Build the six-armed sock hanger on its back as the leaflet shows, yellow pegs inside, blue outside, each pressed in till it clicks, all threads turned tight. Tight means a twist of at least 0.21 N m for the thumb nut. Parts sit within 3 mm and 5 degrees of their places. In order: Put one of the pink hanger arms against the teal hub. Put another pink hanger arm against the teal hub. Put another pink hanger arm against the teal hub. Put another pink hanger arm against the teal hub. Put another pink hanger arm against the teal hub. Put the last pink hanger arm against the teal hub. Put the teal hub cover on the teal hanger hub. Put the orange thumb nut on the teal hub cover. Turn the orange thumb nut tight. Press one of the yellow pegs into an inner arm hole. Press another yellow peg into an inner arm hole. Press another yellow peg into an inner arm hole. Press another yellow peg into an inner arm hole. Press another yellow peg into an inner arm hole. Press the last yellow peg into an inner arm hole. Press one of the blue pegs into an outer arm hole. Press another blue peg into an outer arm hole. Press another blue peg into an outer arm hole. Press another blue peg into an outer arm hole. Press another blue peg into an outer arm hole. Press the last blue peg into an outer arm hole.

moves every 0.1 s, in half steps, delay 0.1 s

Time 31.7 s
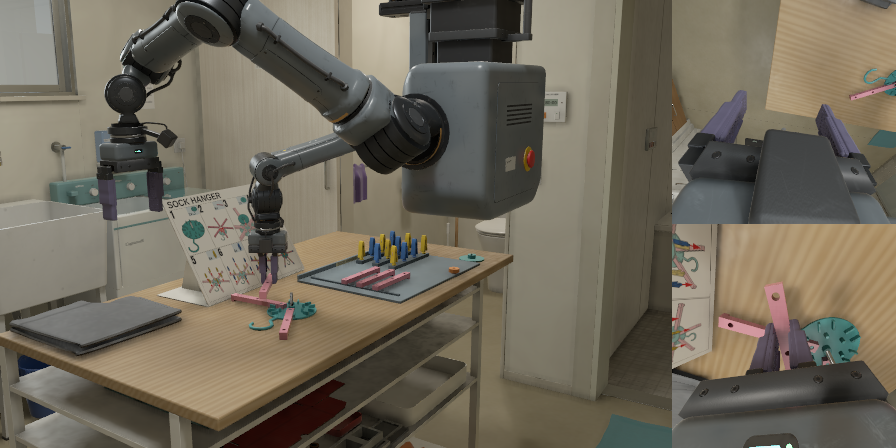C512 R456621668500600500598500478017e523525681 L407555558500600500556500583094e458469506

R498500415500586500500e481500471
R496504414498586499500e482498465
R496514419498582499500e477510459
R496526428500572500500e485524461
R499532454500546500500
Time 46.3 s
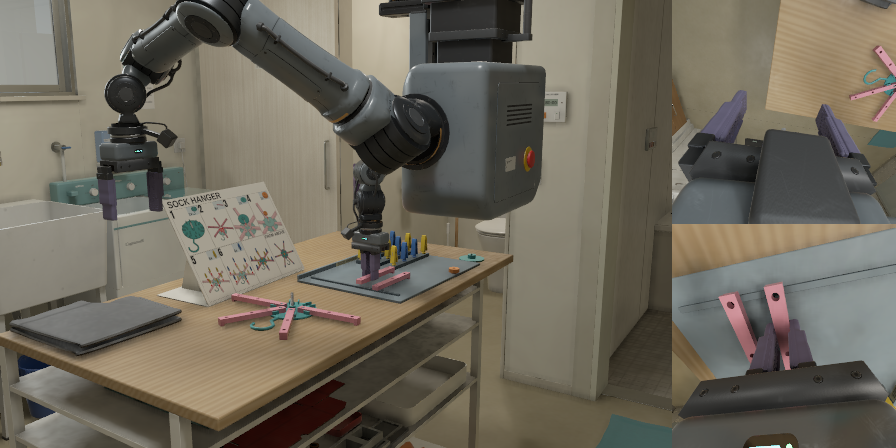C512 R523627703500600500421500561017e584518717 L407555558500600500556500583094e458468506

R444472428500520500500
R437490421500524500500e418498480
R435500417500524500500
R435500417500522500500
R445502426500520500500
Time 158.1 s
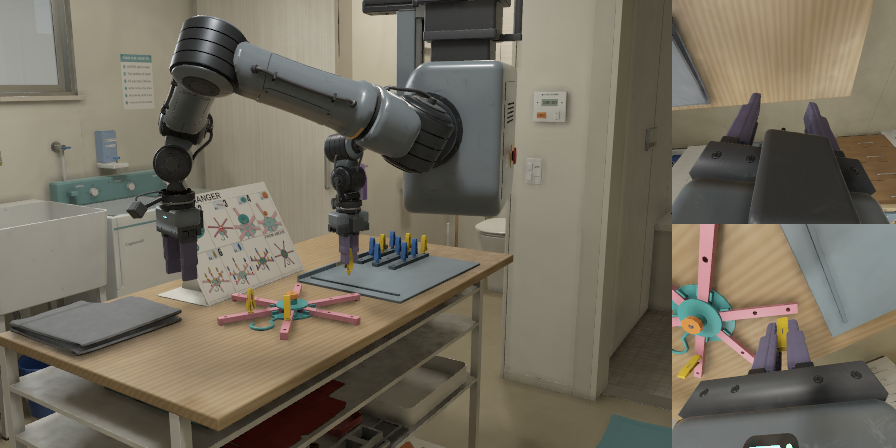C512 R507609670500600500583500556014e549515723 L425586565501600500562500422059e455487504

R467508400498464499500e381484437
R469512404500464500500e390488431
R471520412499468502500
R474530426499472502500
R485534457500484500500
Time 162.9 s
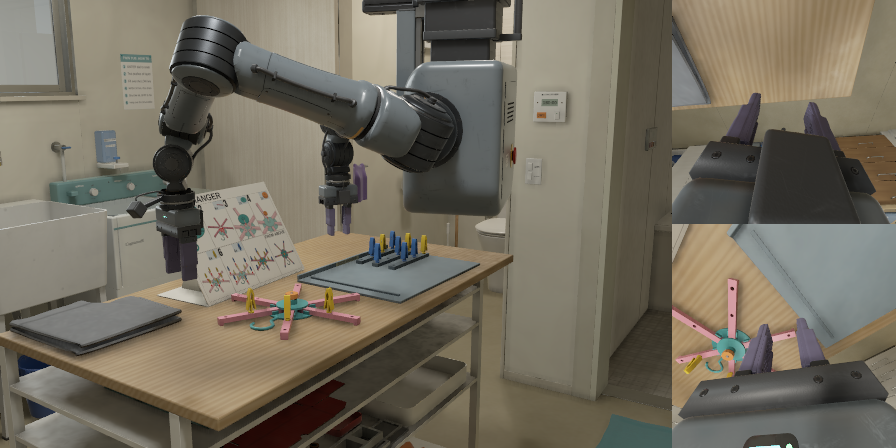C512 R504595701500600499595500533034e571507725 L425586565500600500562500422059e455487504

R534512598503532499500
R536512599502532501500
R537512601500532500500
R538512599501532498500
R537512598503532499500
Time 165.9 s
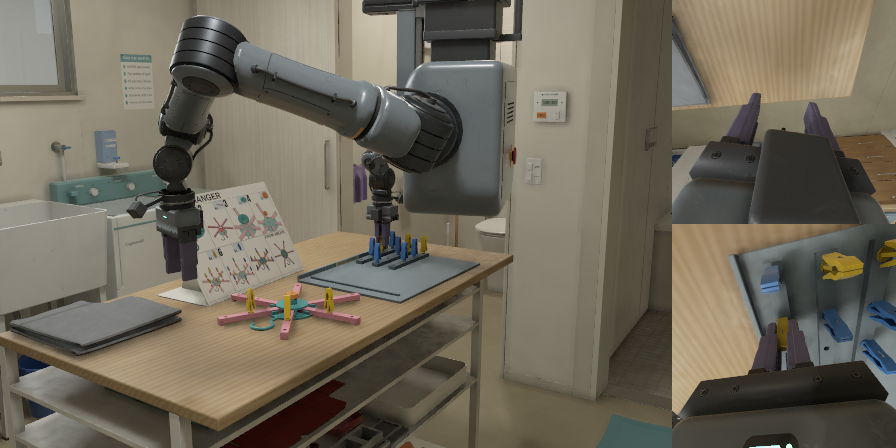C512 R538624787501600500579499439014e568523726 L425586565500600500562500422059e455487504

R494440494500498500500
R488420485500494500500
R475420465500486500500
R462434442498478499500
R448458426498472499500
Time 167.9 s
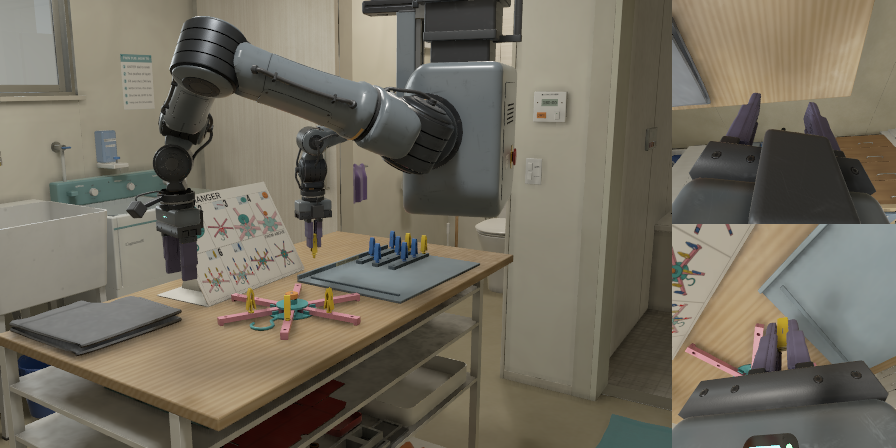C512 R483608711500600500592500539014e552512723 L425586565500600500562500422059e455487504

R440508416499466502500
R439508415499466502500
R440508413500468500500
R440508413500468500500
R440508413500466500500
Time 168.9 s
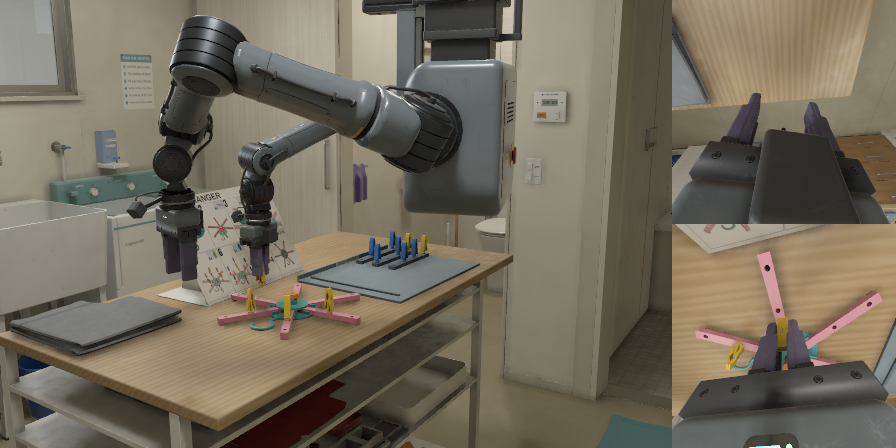C512 R451616667501600500554500584014e510514699 L425586565501600500562500422059e455487504

R498518499
R500506500
R500500500
hold
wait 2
R496508502
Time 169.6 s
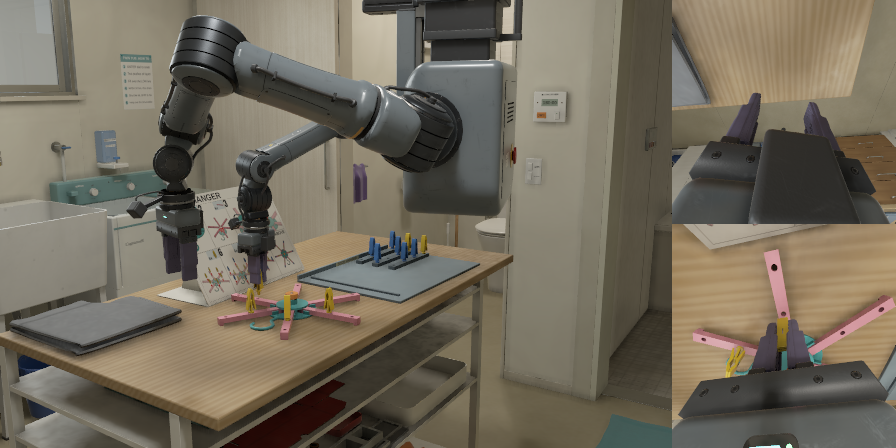C512 R450619666500600500553500585014e508517696 L425586565500600500562500422059e455487504

R494514506
R496516502
R500514500
R501516498
R503516499
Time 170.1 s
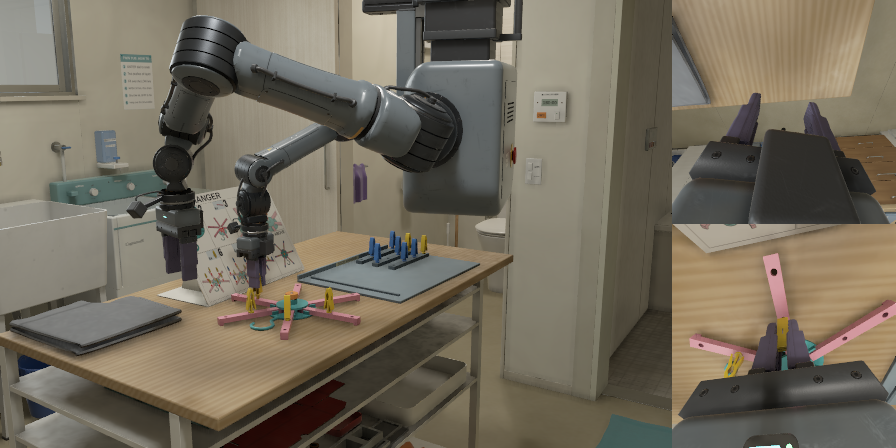C512 R449622667500600500553500585014e507519696 L425586565500600500562500422059e455487504

R503518499
R503520499
hold
hold
R503510499
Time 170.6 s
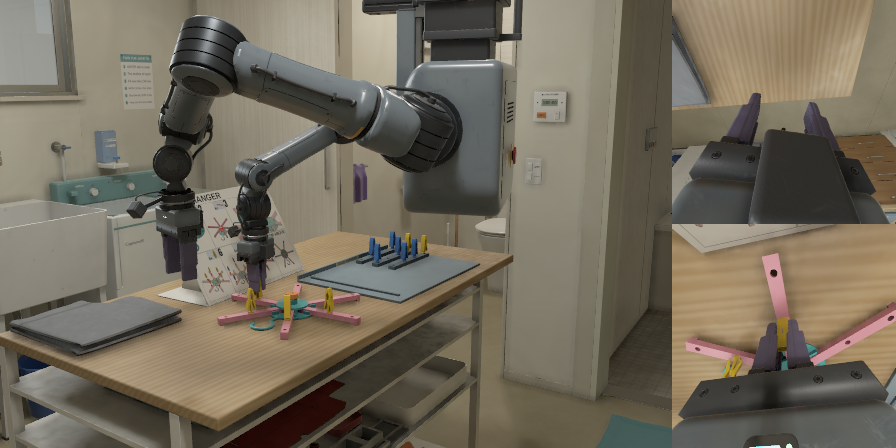C512 R449624666500600500553500585014e507520695 L425586565500600500562500422059e455487504

hold
hold
R501506498
R500502500500500500516
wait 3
R500500500
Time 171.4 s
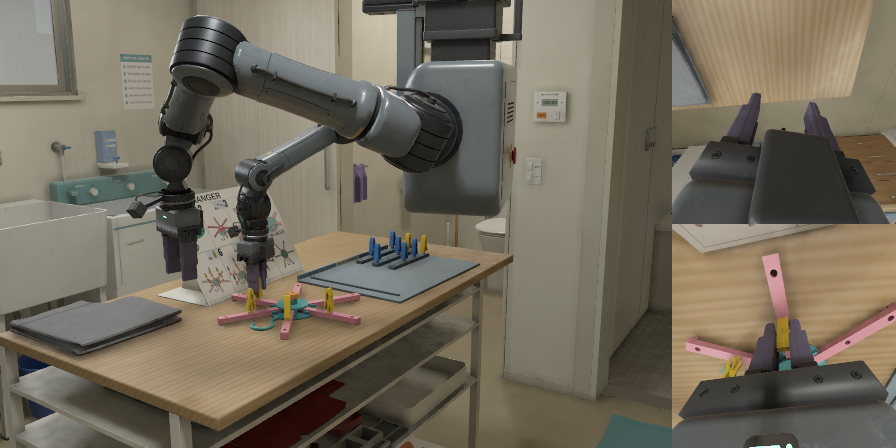C512 R449625667500600500553500585030e507520695 L425586565500600500562500422059e455487504

hold
hold
hold
R500484500
R500464500
R501438506
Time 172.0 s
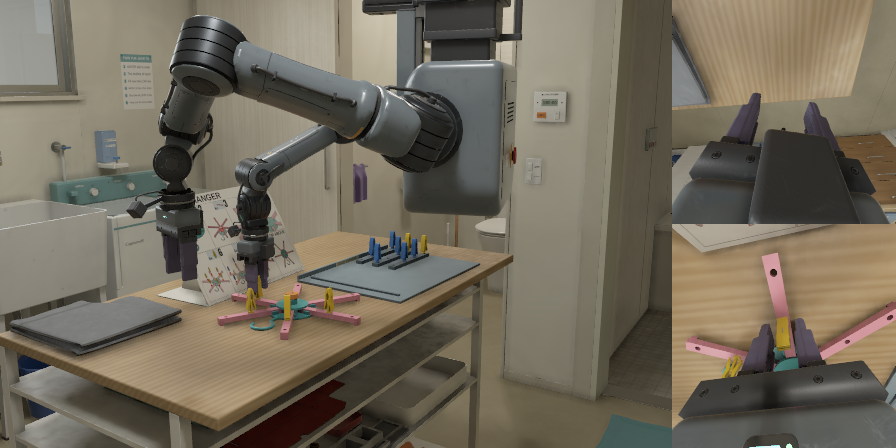C512 R449622666500600500553500585030e508518696 L425586565501600500562500422059e455487504

R506416513500504500500
R515406529500510500500
R525410542500514500504e540438533
R535424561500518500500e549430534
R542442575501522498500e559448541
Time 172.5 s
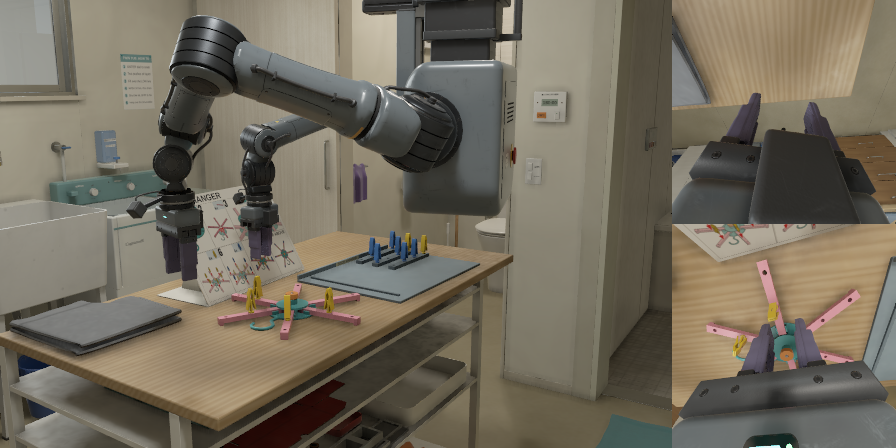C512 R453601672499600500559500581030e515506702 L425586565501600500562500422059e455487504

R548464584499526497500e564472544
R551482590498530499500
R552494593500530500500
R552504593501530498500
R553510591501528498500
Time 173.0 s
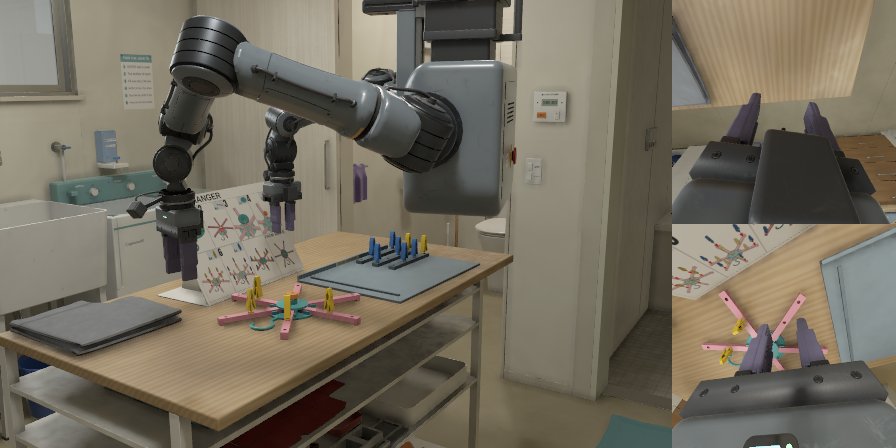C512 R468592698500600500579500561034e537500716 L425586565501600500562500422059e455487504

R554510593500528500500
R558510590500530500500e566510526
R562512588500530500500e562510521
R563512586500530500500
R568512582500530500500
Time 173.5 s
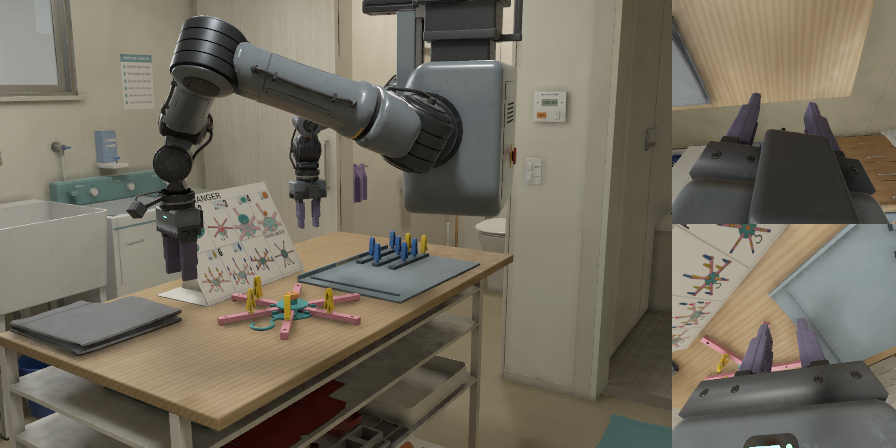C512 R482595721500600499592500539034e552503722 L425586565500600500562500422059e455487504

R572512580503530499500
R574512577503532499500
R577510572500532500500
R581510569500530500500
R585512564500530500500
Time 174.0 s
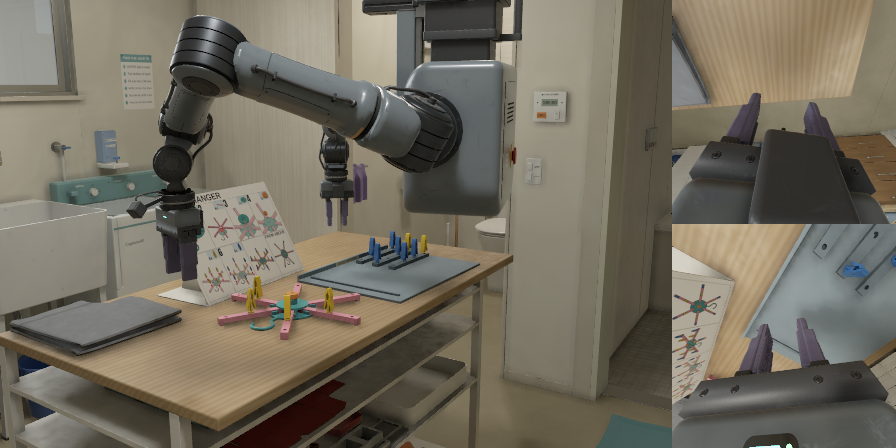C512 R506598744500600500600500507034e575511726 L425586565501600500562500422059e455487504

R587512561500530500500
R589510558501530498500
R591510554501530498500
R593512551500530500500
R594512549500528500500
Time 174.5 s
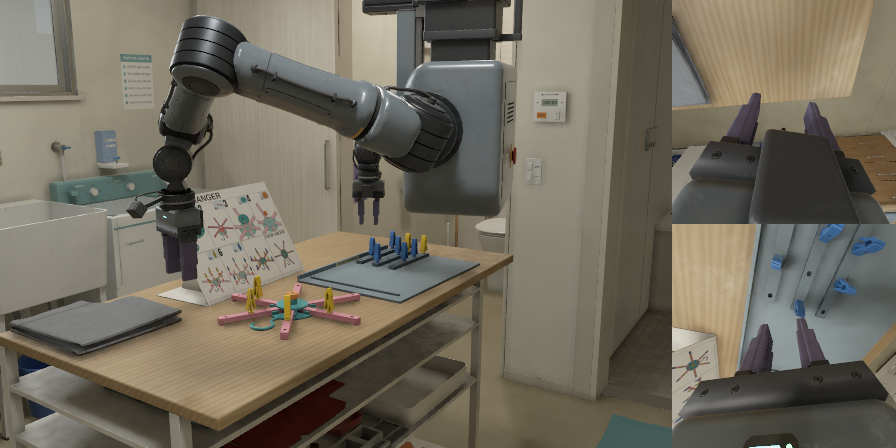C512 R531601760500600500597500478034e593518724 L425586565500600500562500422059e455487504

R594510549500528500500
R596510550501530498500
R594512549501530498500
R593514548501530498500e530496491
R586524544500526500500e519484496
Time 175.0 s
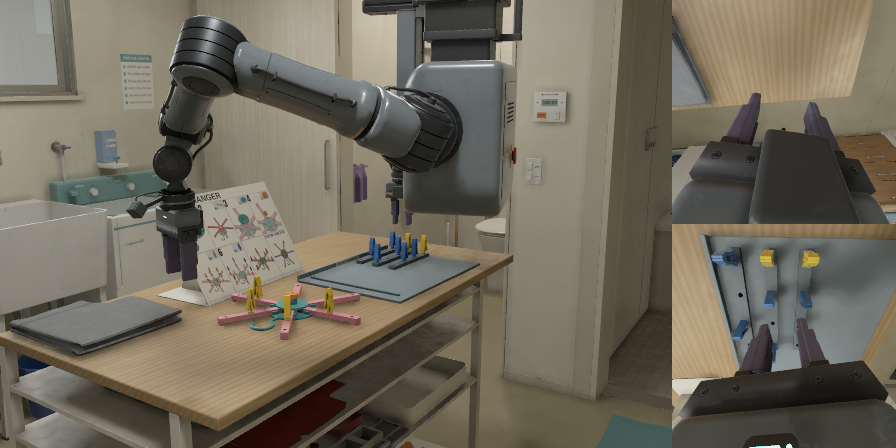C512 R557604774500600499587500451034e604521720 L425586565500600500562500422059e455487504

R575534539500522500500
R546536525503514499500
R518532509503506499500
R503518502
R500506500
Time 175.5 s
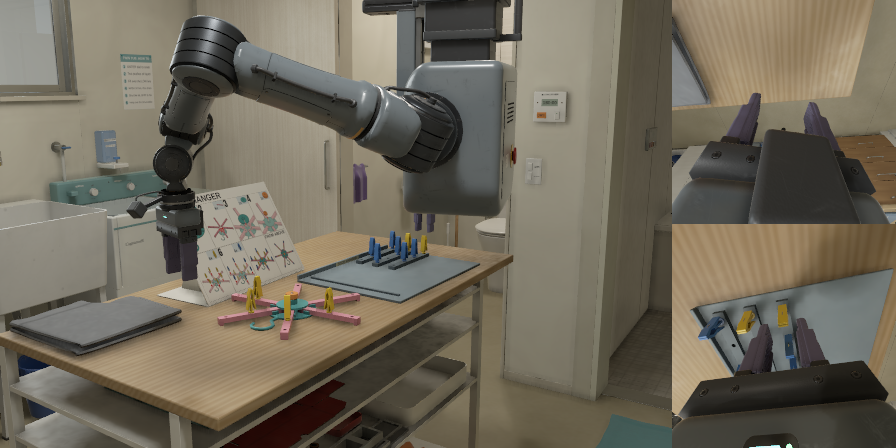C512 R571613780500600500579500439034e605520720 L425586565500600500562500422059e455487504

hold
hold
R499526502
R499550502500500500466
R498552499
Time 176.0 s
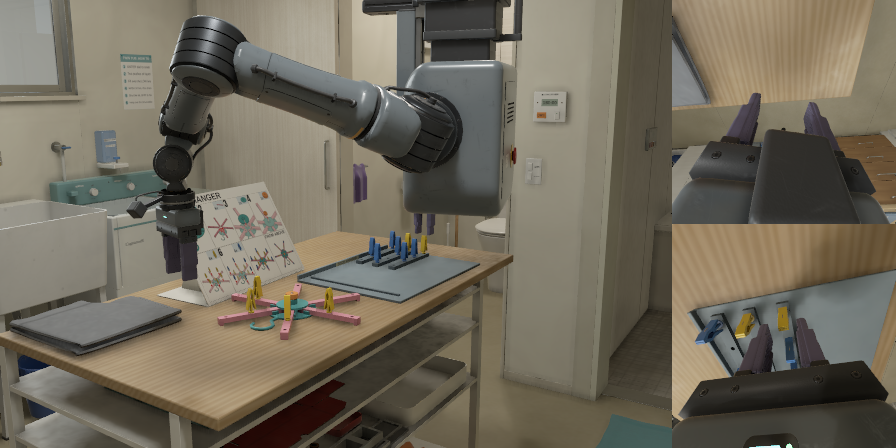C512 R571617781500600500579500439034e603520721 L425586565500600500562500422059e455487504

R500540500
R502522501
hold
hold
hold
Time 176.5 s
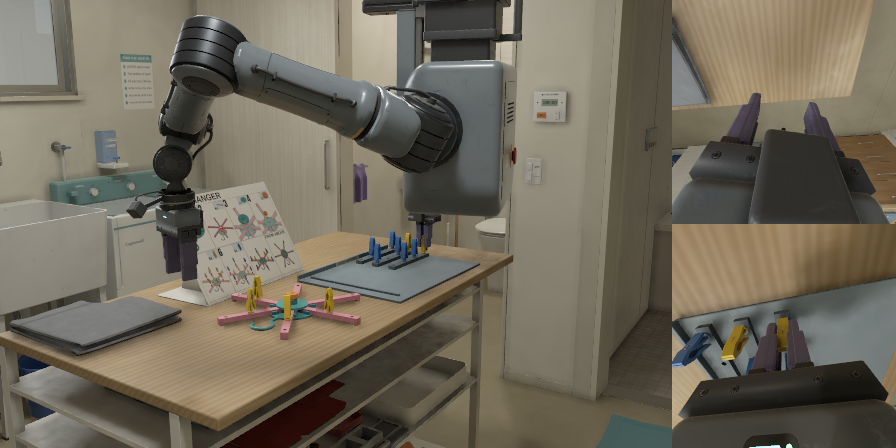C512 R571624780500600500579500439014e600521721 L425586565500600500562500422059e455487504

hold
hold
R498484499
R498464499
R494438494
R484420485500496500500
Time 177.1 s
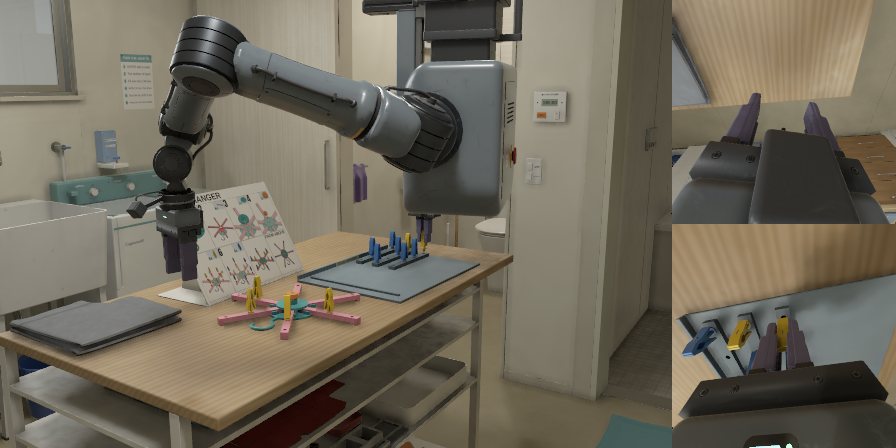C512 R571619780500600500579500439014e602520721 L425586565501600500562500422059e455487504

R468420465498494499500
R451434447498492499500e520488491
R437462433498488499500e512480496
R429488423498486499500e500482500
R426504419497486501500
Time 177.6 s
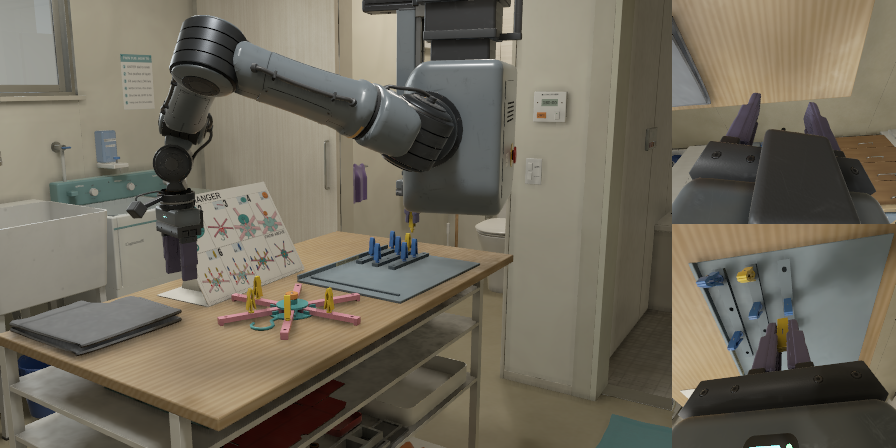C512 R556602765501600501585500447014e609516718 L425586565501600500562500422059e455487504

R424508419499486502500
R425510420499486502500
R427510422498486499500
R427508422498486499500
R427508422500488500500
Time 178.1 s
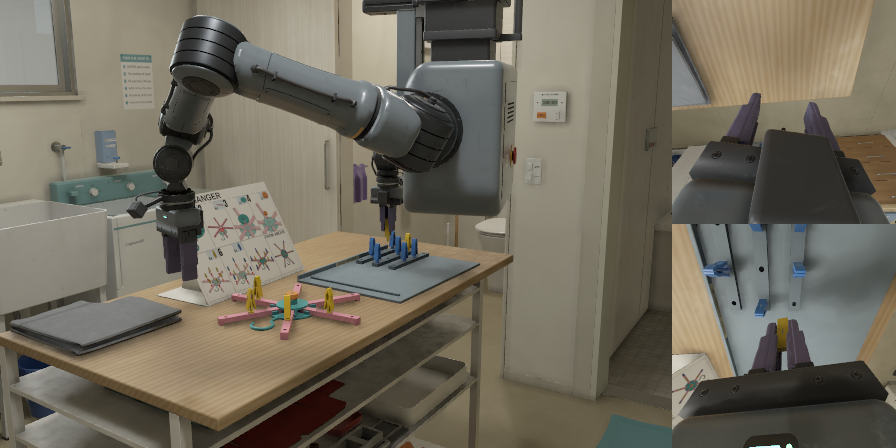C512 R535604743500600500591500459014e601517721 L425586565500600500562500422059e455487504

R428510420499488502500
R425510420499486502500
R427508422500486500500
R427508422500486500500
R427510422500486500500e420508510
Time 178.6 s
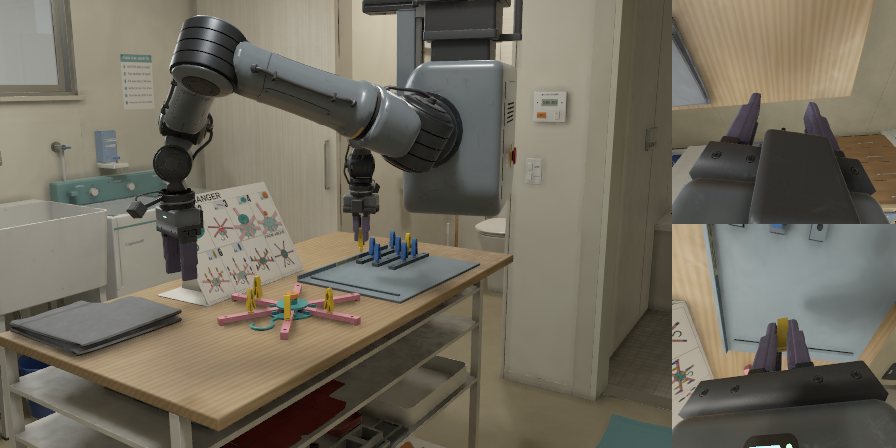C512 R516606724500600500595500469014e588519725 L425586565500600500562500422059e455487504

R427510422500486500500
R427508422499486502500
R428510420497486501500e403494494
R427508422498486499500e396474487
R426506423500488500500e396470480
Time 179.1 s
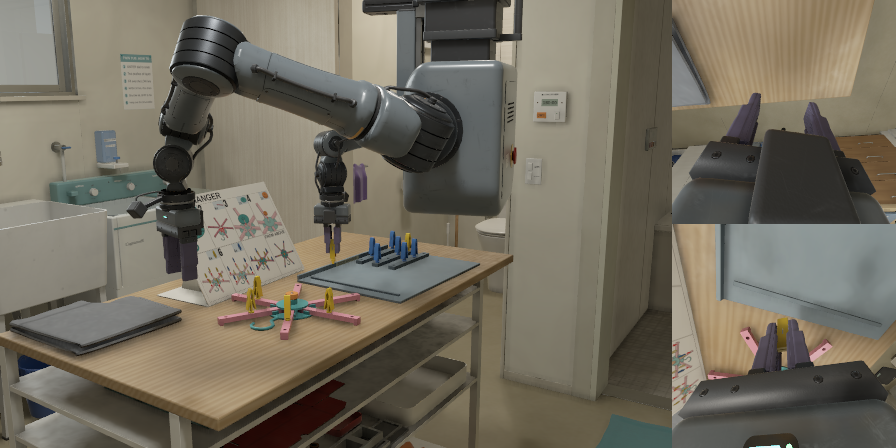C512 R493609700500600500599500484014e558519725 L425586565501600500562500422059e455487504

R429510423500488500500e399484472
R430512424500486500500e402498467
R433520428499488502500
R442530439499490502500
R466534464
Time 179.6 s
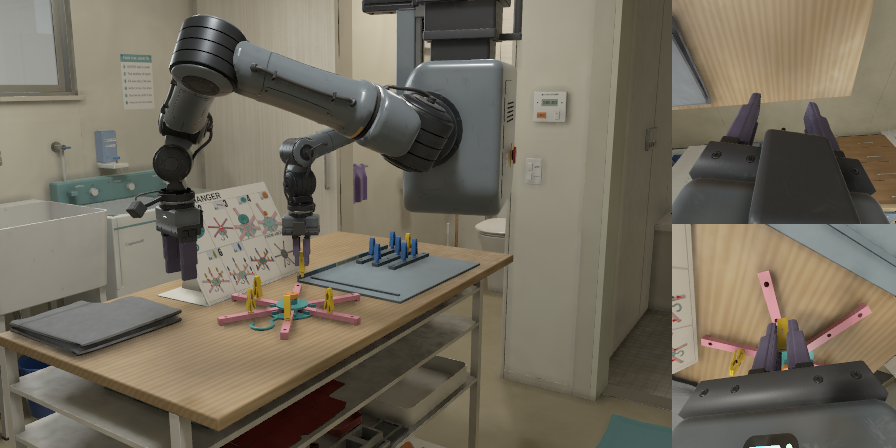C512 R474615680500600500600500495014e532519716 L425586565500600500562500422059e455487504

R487532487502498501500
R500520500
hold
R500500500
hold
R500500500
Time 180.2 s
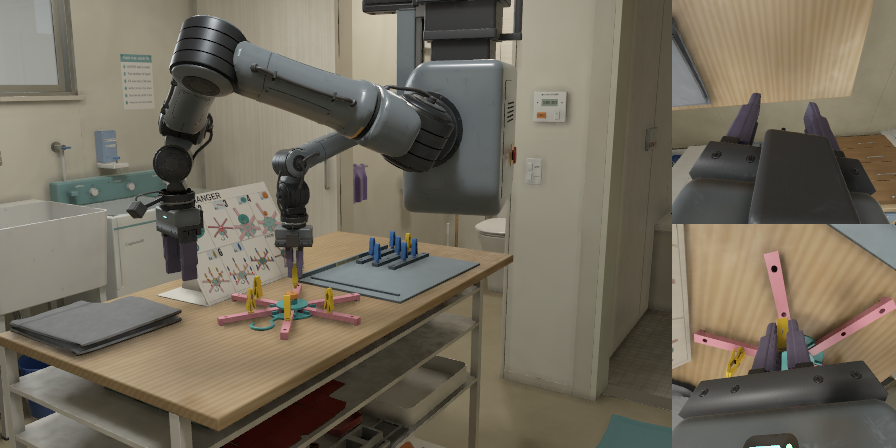C512 R473619678500600500600500496014e529521714 L425586565500600500562500422059e455487504

R501506503
R501514506500498500500
R501516506
R501514503
R500514500
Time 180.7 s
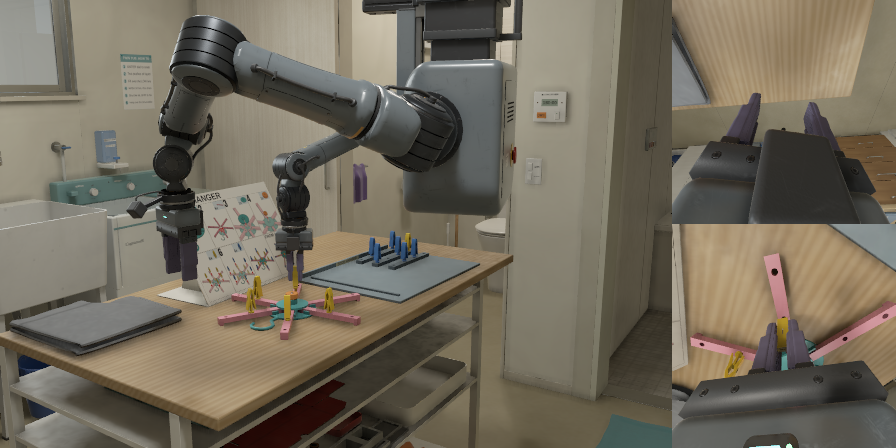C512 R473622679500600500600500497014e530523714 L425586565500600500562500422059e455487504

R501516498
R503518499
R504520498
hold
hold
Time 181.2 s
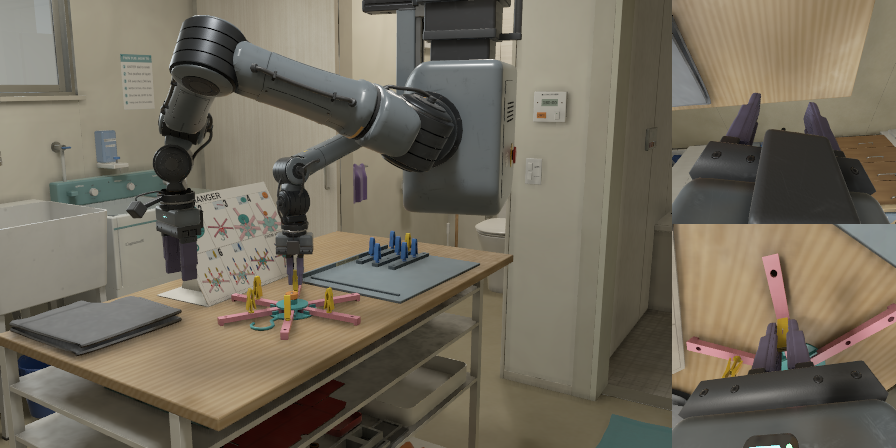C512 R473625679500600500600500497014e529524714 L425586565500600500562500422059e455487504

hold
R501504498
R500502500498500499516
R500500500
hold
hold
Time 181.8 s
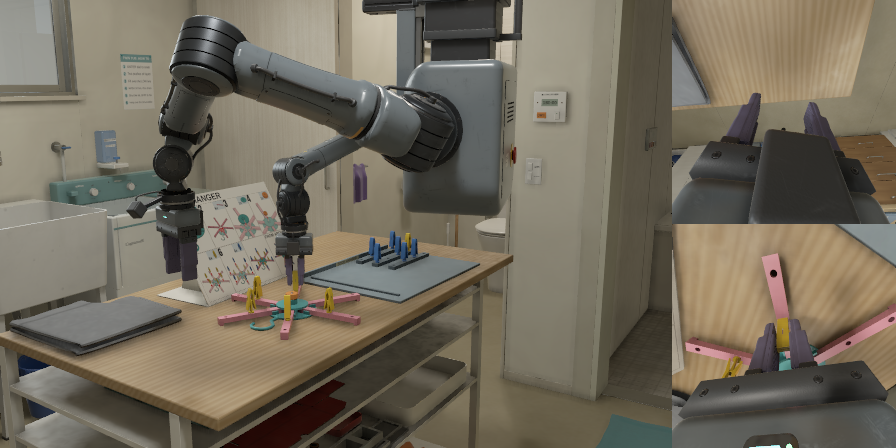C512 R473625679500600500600500497026e529524714 L425586565500600500562500422059e455487504

hold
hold
R500484500
R500464500
R503436507500502500500e511462509
R510416514e522442514
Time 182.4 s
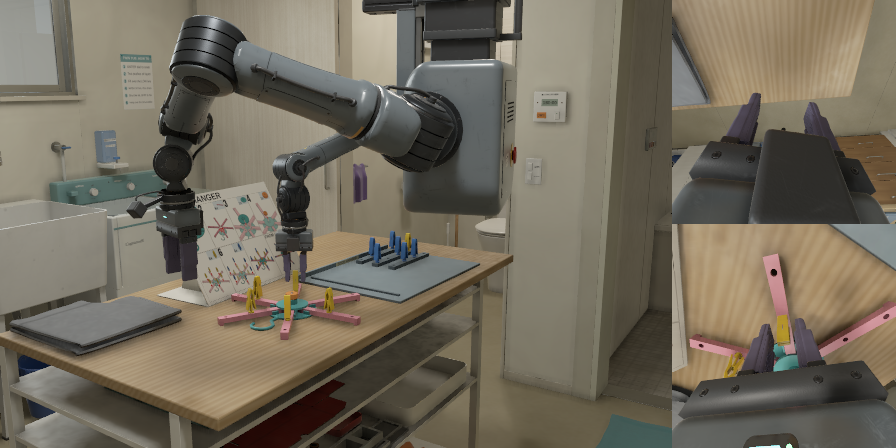C512 R473619679500600500600500497030e531520715 L425586565500600500562500422059e455487504

R524412532500504500500e539426521
R539420549501508498504e556426524
R549442568500512500500e574450526
R560468577498512499500
R565488583499512497500
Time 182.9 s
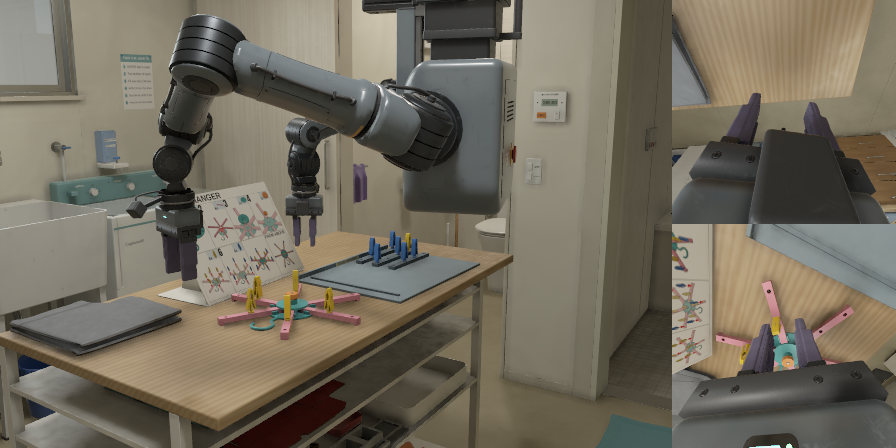C512 R483599692499600500599501489030e549506722 L425586565500600500562500422059e455487504

R563500586501514498500
R563506586500514500500
R566508586500514500500
R566508586500514500500
R565508587501514498500
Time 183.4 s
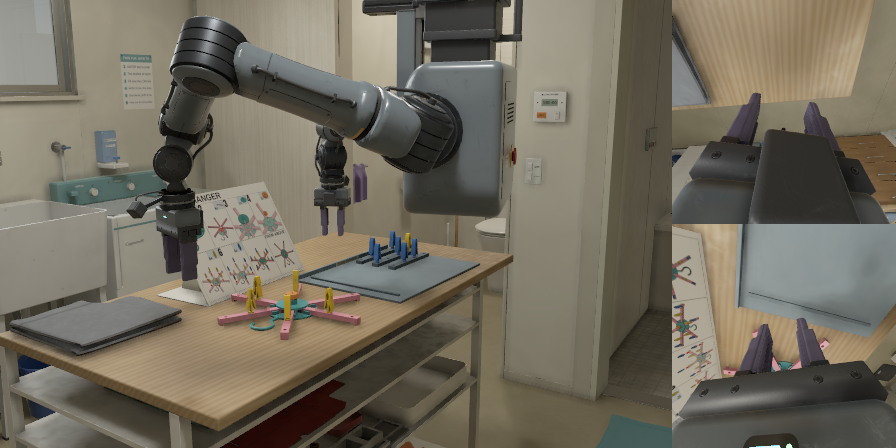C512 R502599716500600499597500476034e573512726 L425586565501600500562500422059e455487504

R563508586503514499500
R564508585502514501500
R566508586500514500500
R565508587501514498500
R563508586501514498500
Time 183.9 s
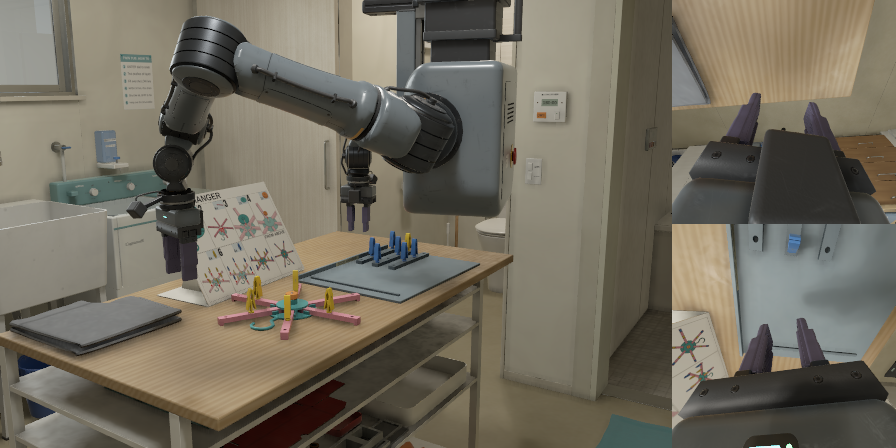C512 R520601740500600500593500463034e590517724 L425586565501600500562500422059e455487504

R564508585500514500500
R566508586500514500500
R566508586502514501500
R565508587503514499500
R563508586501514498500
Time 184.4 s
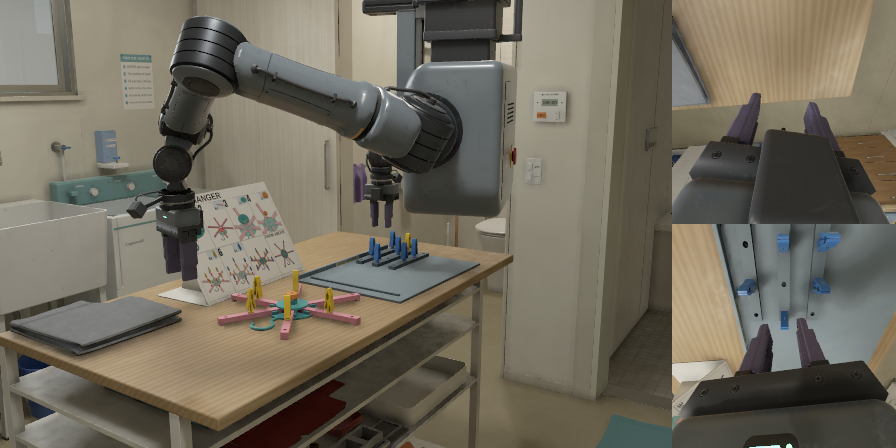C512 R537603761499600499588500452034e596519723 L425586565500600500562500422059e455487504

R563506586500514500500
R563508584503512499500
R557520578503512499500
R549530568500512500500e453496510
R528534542e458496506
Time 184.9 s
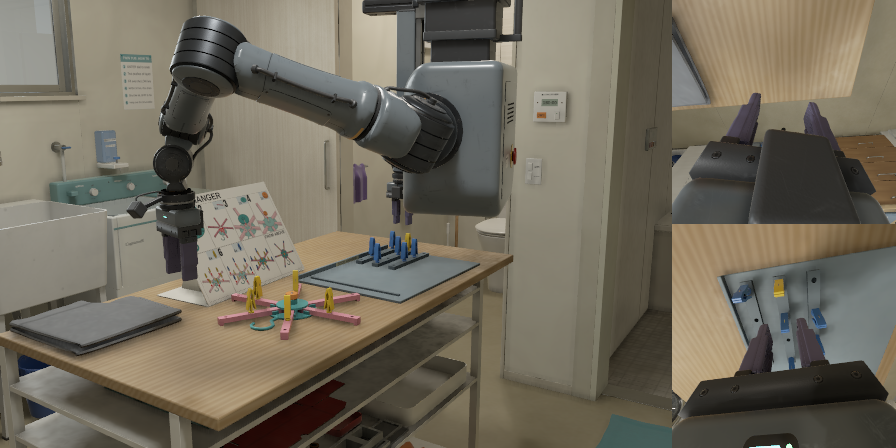C512 R557608786500600499580500440034e588519725 L425586565500600500562500422059e455487504

R508532517e478502505
R501522503
hold
hold
hold
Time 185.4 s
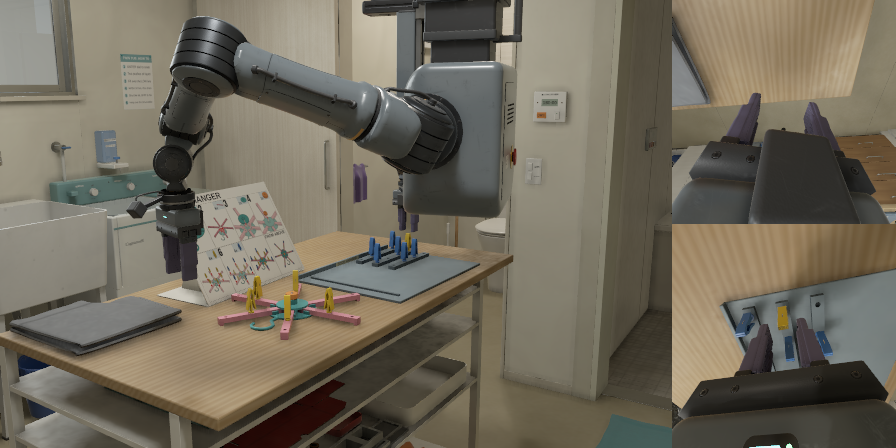C512 R559613790500600499579500439034e585519725 L425586565500600500562500422059e455487504

R500528500
R500552500500500500466
R499554497
R497540501
R499520502
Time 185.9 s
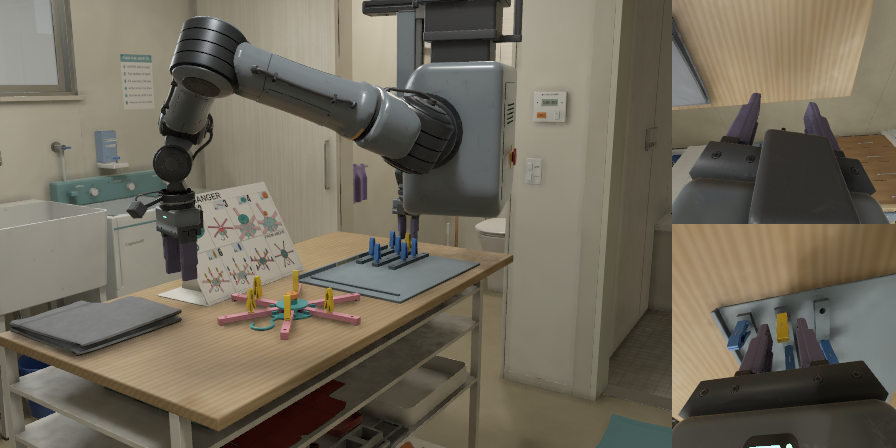C512 R559623789500600499579499439033e581522726 L425586565500600500562500422059e455487504

R500506500
hold
hold
hold
R500486500
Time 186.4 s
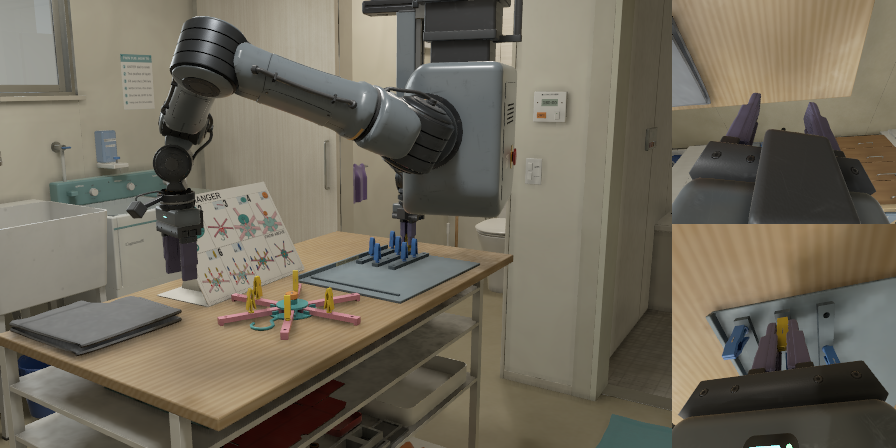C512 R559624790500600499579500439014e581522726 L425586565500600500562500422059e455487504

R498466499
R495438492500502500500
R491418480
R481420456500504500500
R469436434498506499500
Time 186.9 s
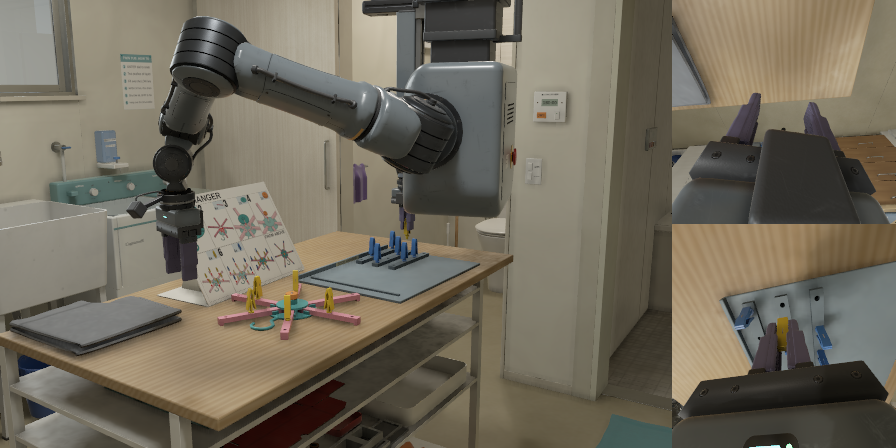C512 R557607785499600500578501438014e593519724 L425586565501600500562500422059e455487504

R460462419498508499500
R455484411498510499500e538500489 Le500500500
R455500404498510499500
R454508398498510499500
R450510401499508502500
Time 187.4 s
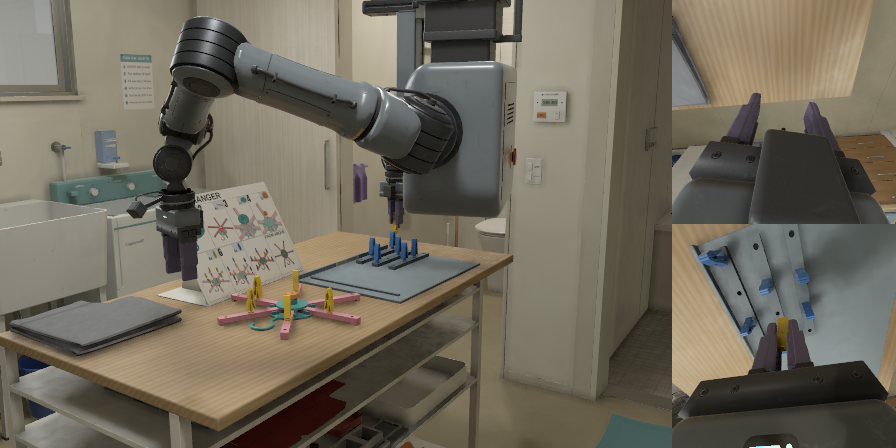C512 R544603761500600501573500431014e603520721 L425586565501600500562500422059e455487504

R452510402497508501500
R453512400497510501500
R450512401499510502500
R452510402498510499500
R453510403498510499500
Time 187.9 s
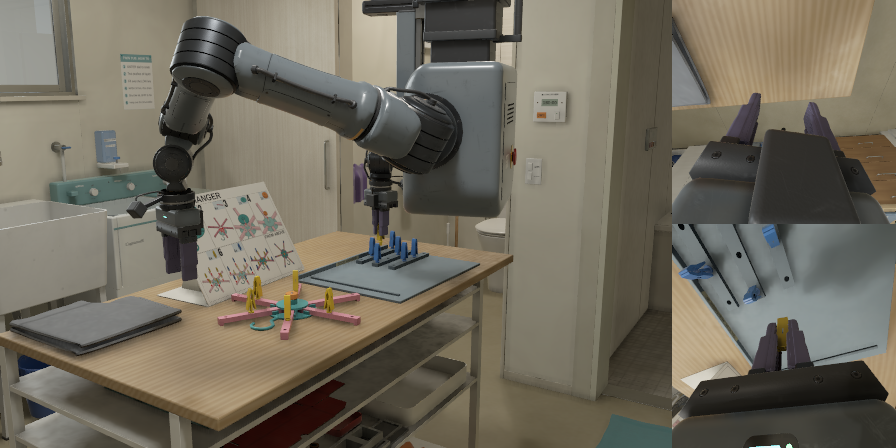C512 R532605737500600501567501426014e601520721 L425586565501600500562500422059e455487504

R452510402499508502500
R453510403499508502500
R453510403498510499500
R453510403498510499500e426490511 Le500500500
R452508405500508500500e417486510
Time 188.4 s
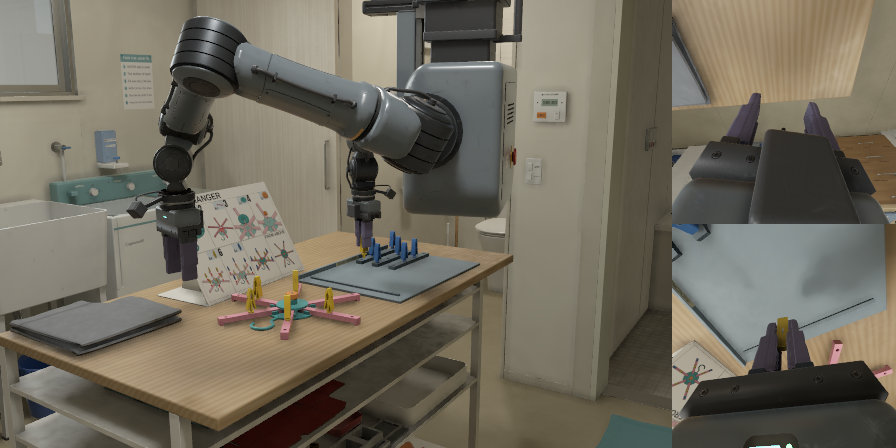C512 R518608710500600500560500420014e588519725 L425586565500600500562500422059e455487504

R451506406499508502500e411490502
R453510403497510501500e406494498
R455510404498510499500
R452510405500510500500
R452510405500510500500
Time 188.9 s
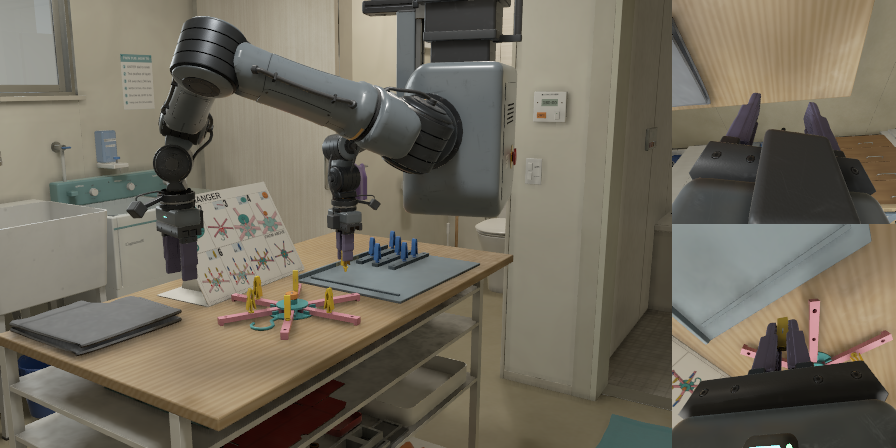C512 R505610683500600500552500415014e562517725 L425586565500600500562500422059e455487504

R457518412500508500500
R464530424499506502500e410510466
R478534453499504502500e444514476 Le499502497
R492532483
R499520497
